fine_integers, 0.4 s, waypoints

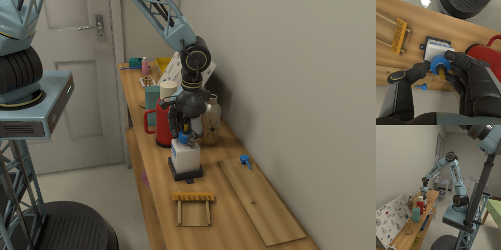R 593 -102 148, -3 6 -100, -37 93 7, 41, tips 0 -29 175, 30 22 176, 0 35 179, -30 24 177. Base. Camera 500 -932 714, 10 84 -53, 100 -9 4
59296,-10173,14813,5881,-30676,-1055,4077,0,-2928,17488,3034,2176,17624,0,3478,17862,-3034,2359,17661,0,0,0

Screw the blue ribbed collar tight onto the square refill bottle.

59165,-10074,14699,-7192,-30691,-1082,2572,0,-1800,17160,3034,2010,17626,0,1877,17559,-3034,2343,17664,-4,0,-2
